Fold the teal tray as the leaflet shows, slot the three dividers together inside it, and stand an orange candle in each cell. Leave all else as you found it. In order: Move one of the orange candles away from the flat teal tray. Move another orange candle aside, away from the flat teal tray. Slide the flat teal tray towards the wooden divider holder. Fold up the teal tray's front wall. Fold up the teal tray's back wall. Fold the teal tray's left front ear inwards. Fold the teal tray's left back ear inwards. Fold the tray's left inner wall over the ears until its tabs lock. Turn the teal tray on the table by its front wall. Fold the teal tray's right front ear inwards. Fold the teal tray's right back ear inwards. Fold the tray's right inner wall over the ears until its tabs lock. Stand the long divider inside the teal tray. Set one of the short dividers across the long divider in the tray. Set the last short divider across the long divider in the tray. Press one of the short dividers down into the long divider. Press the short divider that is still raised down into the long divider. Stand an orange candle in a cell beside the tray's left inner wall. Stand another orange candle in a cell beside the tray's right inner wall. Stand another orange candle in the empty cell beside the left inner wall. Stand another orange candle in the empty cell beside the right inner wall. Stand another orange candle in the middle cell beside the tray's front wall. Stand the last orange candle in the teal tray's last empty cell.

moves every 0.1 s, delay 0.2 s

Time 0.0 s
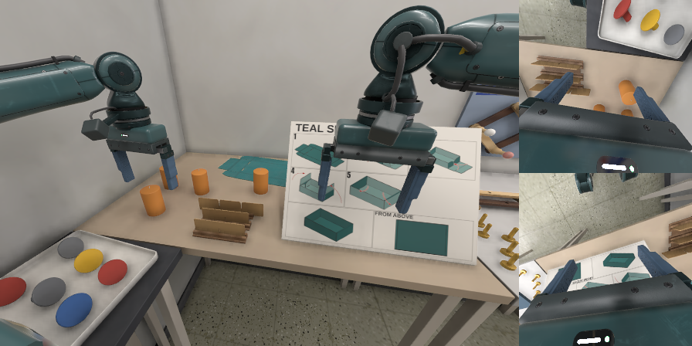C527 R540551314500600500404500529110e597508266 L438558342500600499404500529110e386520290 E516527

hold
R500499500 L500499500
R500495500e500495500 L500495500e500495500
R500489500e500489500 L500489500e500489500
R500485500e500484500 L500485500e500484500
R500481500e500481500 L500481500e500481500
R500477500e499479500 L500477500e500479500
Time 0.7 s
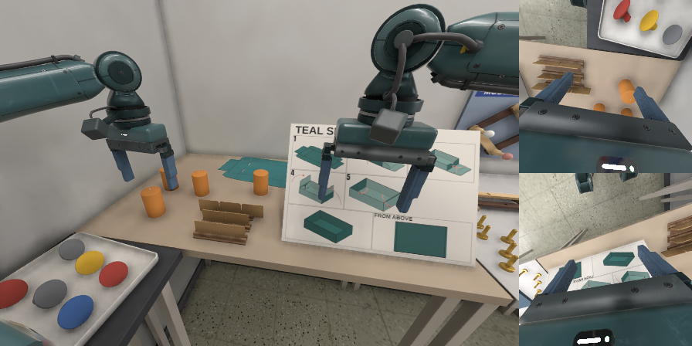C527 R540550314500600500404500529110e597508266 L438558342500600499404500529110e387519290 E516527

R500475500e499478500 L500474500e501478500
R500476500e499478500 L500476500e501478500
R500479500e500479500 L500479500e500479500
R500480500e500480500 L500480500e500480500
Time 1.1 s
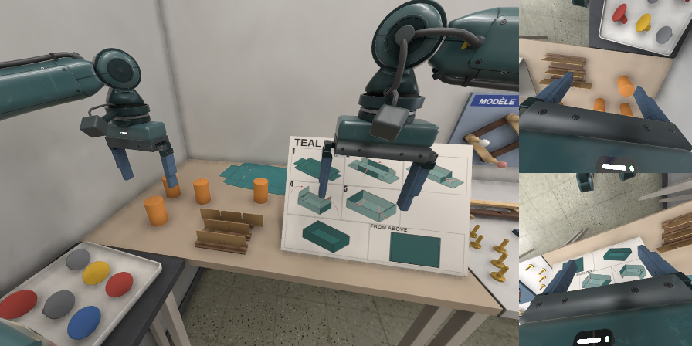C527 R540549314500600500404500529110e596508266 L438557343500600499404500529110e387519290 E516527

R500481500e500481500 L500481500e500481500
R500482500e500482500 L500482500e500482500
R500482500e500482500 L500483500e500482500
R500482500e500481500 L500482500e500481500
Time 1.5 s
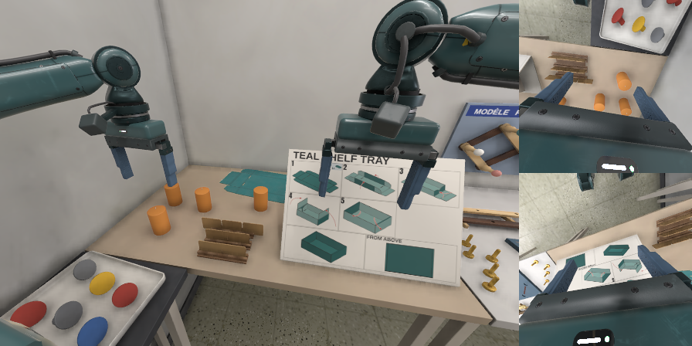C527 R540549314500600500404500529110e596507266 L438556343500600499404500529110e387519290 E516527

R500481500e500481500 L500480500e500480500
R500481500e500481500 L500480500e500481500
R500481500e500481500 L500482500e500482500
R500482500e500481500 L500483500e500482500
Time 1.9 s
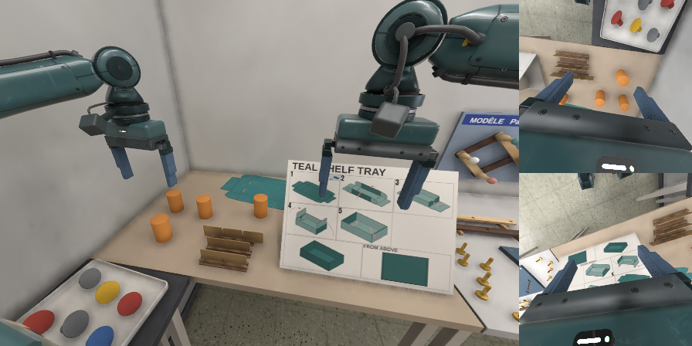C527 R540549314500600500404500529110e596507266 L438556343500600499404500529110e387519290 E516527

R500481500e500481500 L500481500e500481500
R500482500e501482500 L500482500e500481500
R500482500e501481500 L500482500e500481500
R500480500e500480500 L500480500e500480500
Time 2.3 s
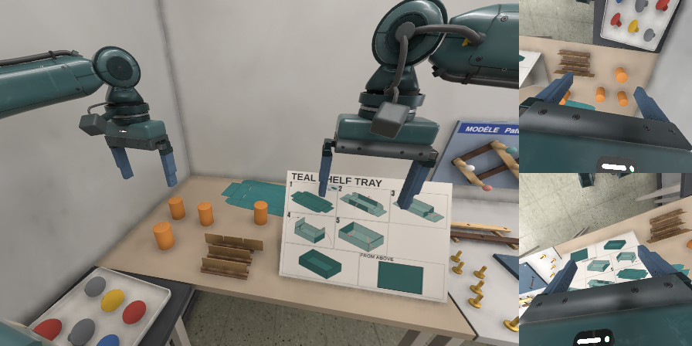C527 R540549314500600500404500529110e596507266 L438556343500600499404500529110e387519290 E516527

R500479500e500480500 L500479500e500480500
R500481500e500480500 L500481500e500480500
R500482500e500481500 L500481500e500481500
R500481500e500481500 L500481500e500481500
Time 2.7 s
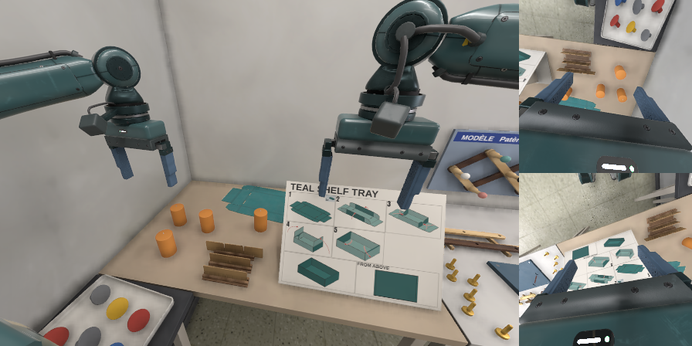C527 R540549314500600500404500529110e596508266 L438556343500600499404500529110e387519290 E516527

R500483500e501482500 L500483500e499482500
R500488500e502483501 L500488500e499484500
R500493500e501490501 L500493500e499490500
L500498500
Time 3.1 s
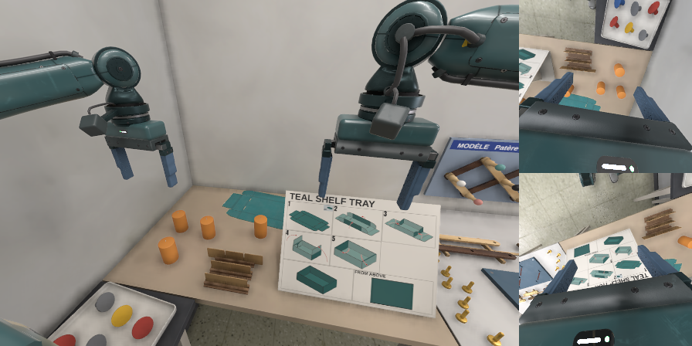C527 R540549314500600500404500529110e596508266 L438557343500600499404500529110e387519290 E516527

hold
hold
hold
hold
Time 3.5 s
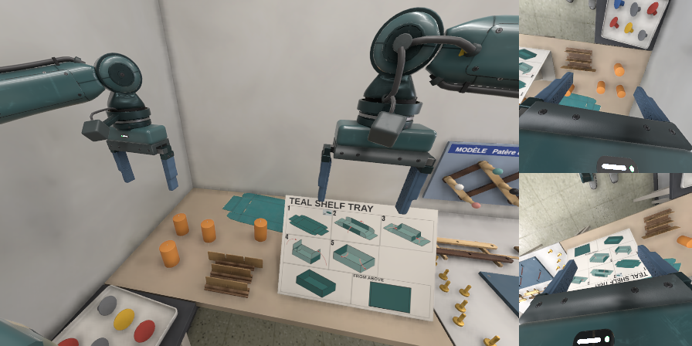C527 R540551314500600500404500529110e597508266 L438559342500600499404500529110e386520290 E516527

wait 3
L505503504501507500466
L511508510502515500500
L519516517502525500500
L525524521503533501500
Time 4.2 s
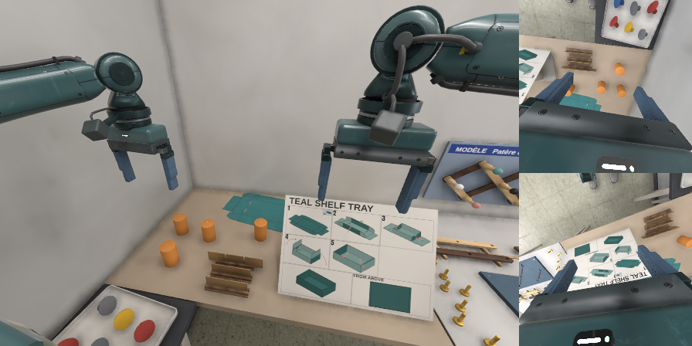C527 R540551314500600500404500529110e597508266 L439559343500600500406500533105e387520291 E516527

L528529524504537501500e518499520
L529531525505539501500e520500520
L529531525505539502500e521503521
L529531525505539503500e523505522
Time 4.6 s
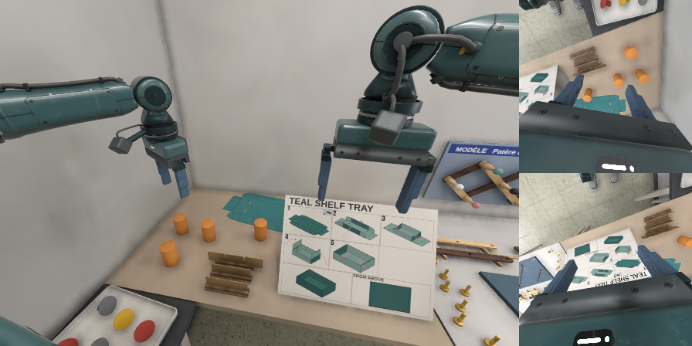C527 R540551314501600500404500529110e597508266 L449569352500600504430497572076e393519298 E516527

L529531525505539503500
L529532525505539504500
L529531525505539505500
L529531525505539505500e529511520
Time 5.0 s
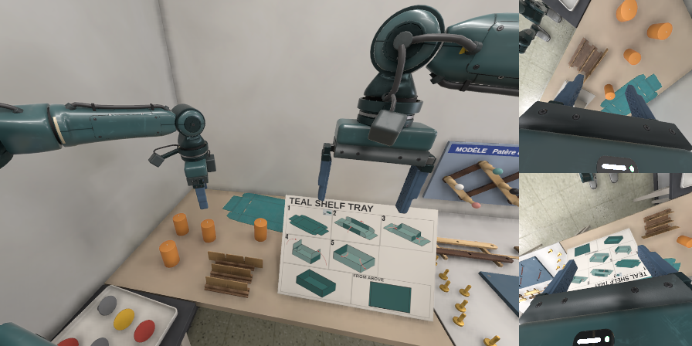C527 R540551314501600500404500529110e597508266 L461583362500599510483490598076e404521308 E516527

L529531525505539505500e530513519
L529531526505539506500e531516518
L529532526505539507500e534518517
L529531525506538508500
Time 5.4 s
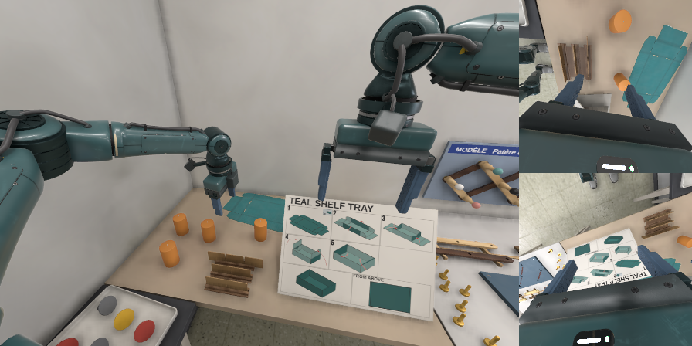C527 R540551314501600500404500529110e597508266 L474597373501599516542485590076e416527317 E516527

L528531525506538508500
L528531526506538509500
L528531525505537509500
L527531524505535509500e541526505
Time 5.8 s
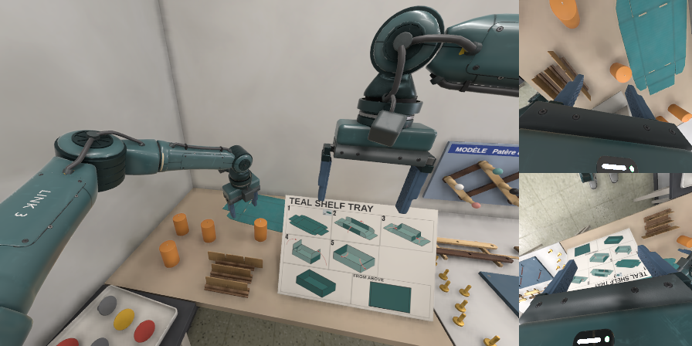C527 R540551314501600500404500529110e597508266 L487611384502597523586487549076e432536324 E516527

L522526519505528507500
L514519513504519505500
L506510507502510503500
hold
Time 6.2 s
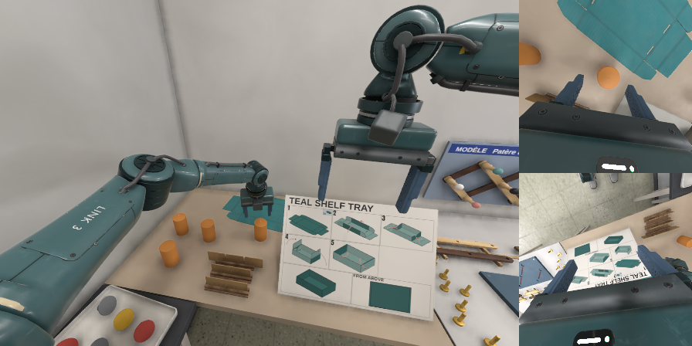C527 R540551314500600500404500529110e597508266 L499624393502596528600497501076e448547325 E516527

L500499501
hold
L500500500
hold
hold
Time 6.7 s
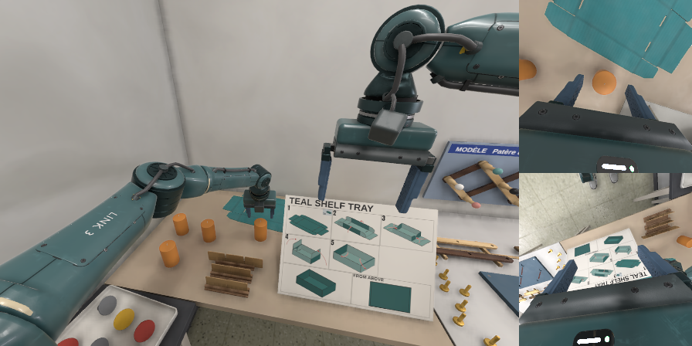C527 R540550314500600500404500529110e597508266 L501626395503596529600500492076e451550325 E516527

hold
L500508501
L500516501
L500521500
L501520500
L500516500
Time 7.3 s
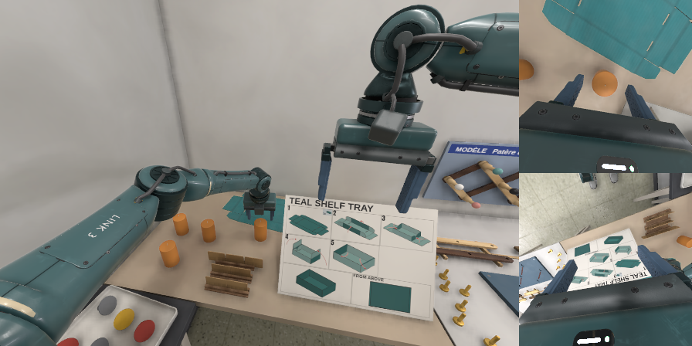C527 R540550314500600500404500529110e597508266 L500630395502596529600500492076e452553325 E516527

L500511500
L500505501
hold
hold
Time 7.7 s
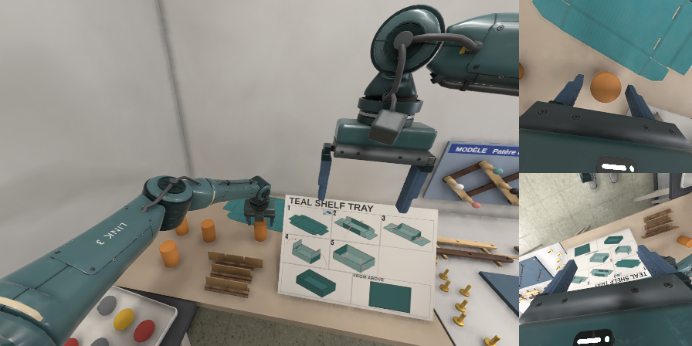C527 R540550314500600500404500529110e597508266 L500637395503596529600500492076e454558325 E516527

L500500500500500500470
hold
hold
hold
hold
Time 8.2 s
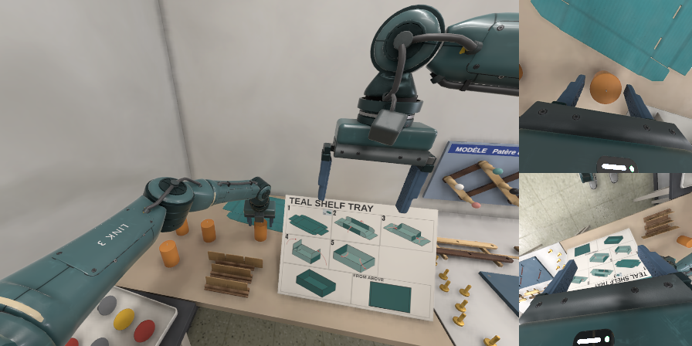C527 R540550314500600500404500529110e597508266 L500637395503596529600500492067e454558325 E516527

L500500500500500500492
hold
hold
L500488500
L500477500
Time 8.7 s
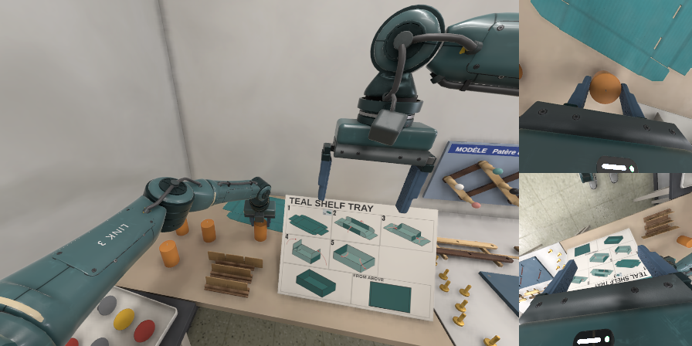C527 R540550314500600500404500529110e597508266 L501637395503596529600500492051e454558325 E516527

L499475500e495481503
L497481497500499500500e493483502
L489485492500496500500
L479489486499493500500
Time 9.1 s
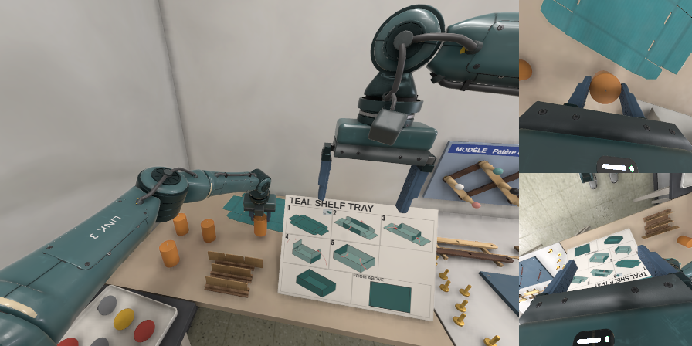C527 R540550314500600500404500529110e597508266 L500629395502596530600500492051e452553325 E516527

L467490478499490500500
L459488472499487500500
L456487468498485500500e453477491
L457488467498485500500e456477487
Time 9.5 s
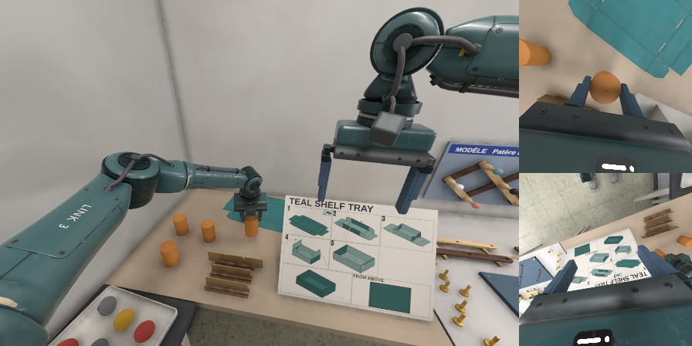C527 R540551314500600500404500529110e597508266 L489625387499596529600500504051e440545325 E516527

L457488467499485500500e455487485
L457489466500484500500e453496482
L456493466500484500500e455497479
L457499466500484500500e459501478
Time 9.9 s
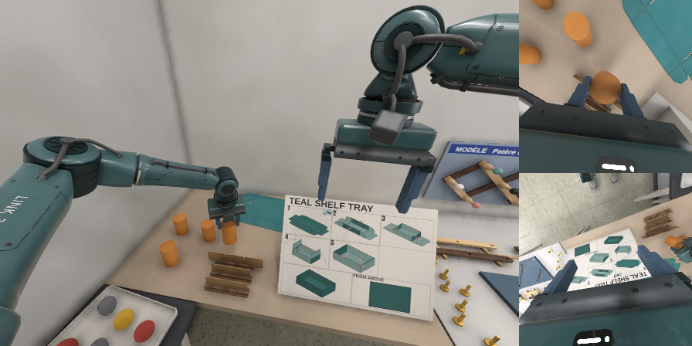C527 R540551314500600500404500529110e597508266 L470619373493596527596500527051e419537320 E516527

L457508467500484501500e462512478
L458517469500484501500
L461522472500485501500
L466524475500487501500e475519480
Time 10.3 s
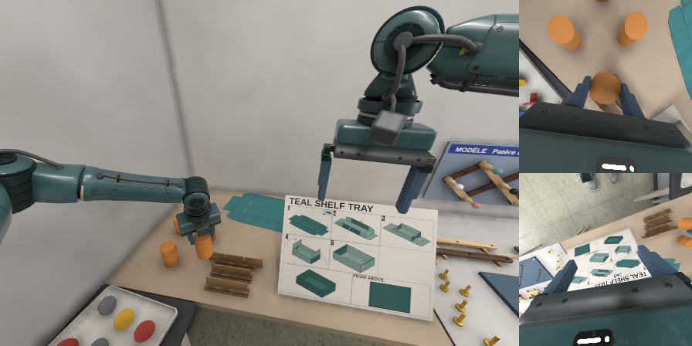C527 R540551314500600500404500529110e597508266 L451621359486596525587500549051e400538311 E516527

L476520482501490501500
L485515490501494500500
L494515496
L498518499
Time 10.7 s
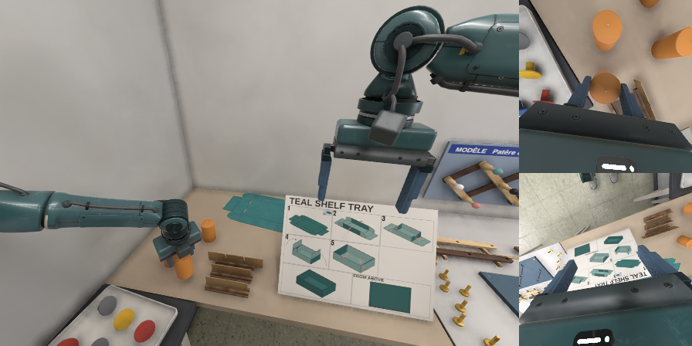C527 R540551314500600500404500529110e597508266 L438630349481595523577500564051e390545303 E516527

L501515500
L501511500
L500506500
L500501500
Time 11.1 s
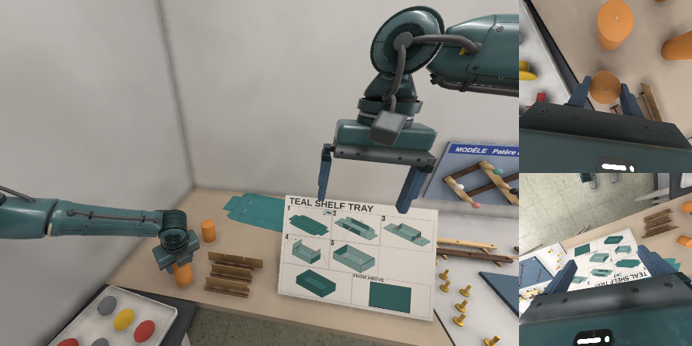C527 R540551314500600500404500529110e597508266 L437637348481596523576500564051e390548303 E516527

hold
hold
L500500500
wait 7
L500500500500500500525
hold
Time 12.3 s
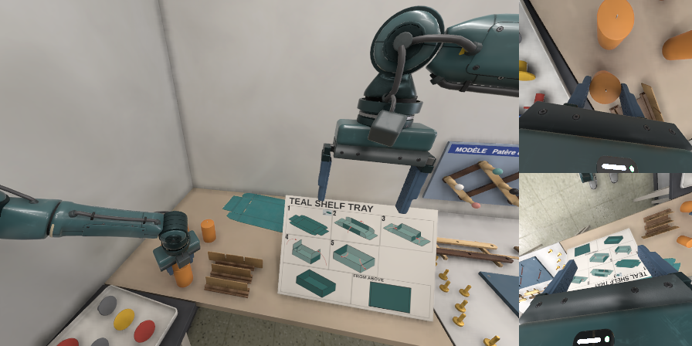C527 R540551314500600500404500529110e597508266 L437637349481596523577500564051e390548303 E516527

hold
hold
hold
hold
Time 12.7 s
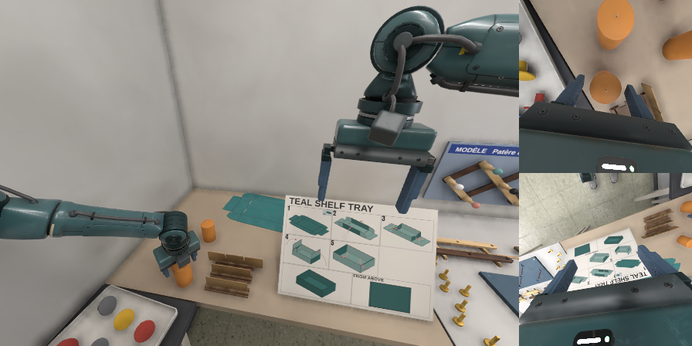C527 R540551314500600500404500529110e597508266 L437637349481596523577500564076e390548303 E516527

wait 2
L500488500
L500477500
L500475500
L500479501
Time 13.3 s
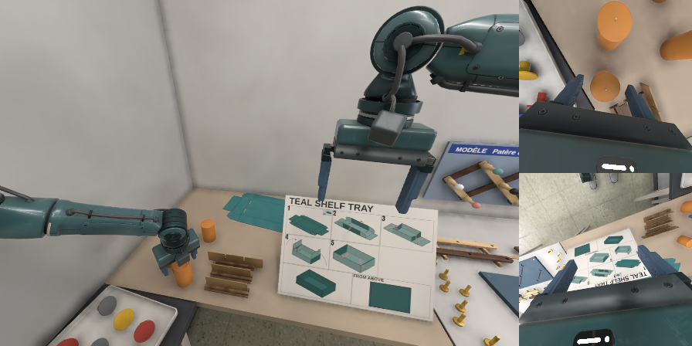C527 R540551314500600500404500529110e597508266 L437634349481596523576500564076e390548303 E516527

L502487511
L505494522
L509498536
L511499548e528496525
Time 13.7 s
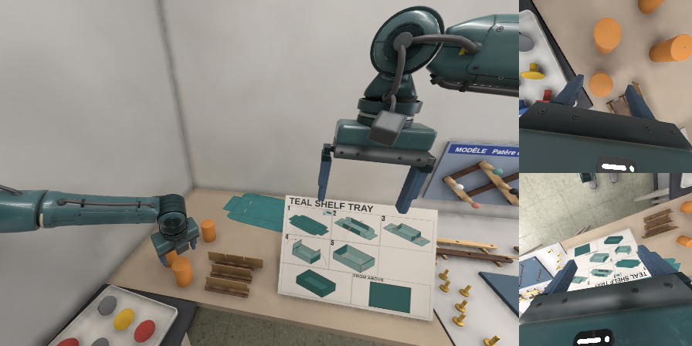C527 R540551314500600500404500529110e597508266 L438626352481596523576500564076e388545301 E516527

L512498553e534496527
L513498555500500500500
L512499554
L511500550
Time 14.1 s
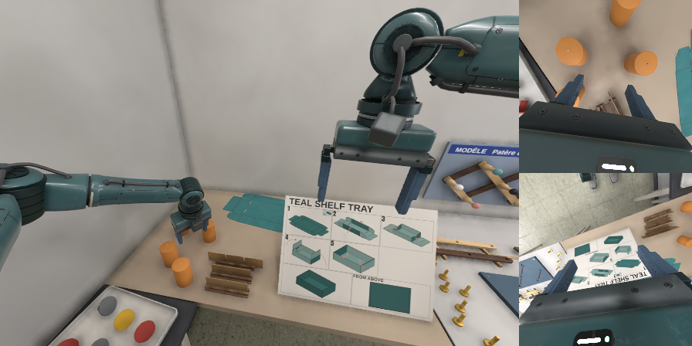C527 R540551314501600500404500529110e597508266 L443626373481596522576500564076e400544311 E516527

L509502537
L506504524
L502503512
hold
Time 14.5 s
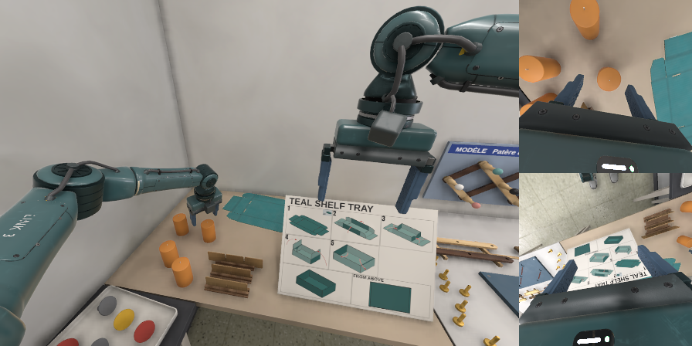C527 R540551314500600500404500529110e597508266 L447626392481596522576500565076e416548320 E516527

hold
hold
hold
L499508501
L498516501
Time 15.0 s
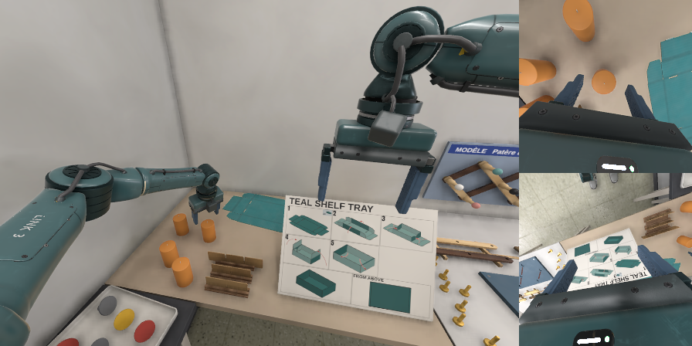C527 R540551314500600500404500529110e597508266 L448627394481595523577500564076e419549321 E516527

L498520501
L499520501
L500516500
L501511500
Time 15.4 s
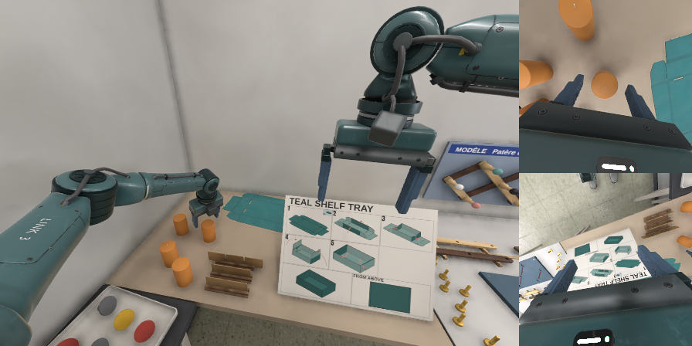C527 R540551314500600500404500529110e597508266 L447632394481595523576500564076e420553322 E516527

L501506500
hold
hold
L499500500500500500470
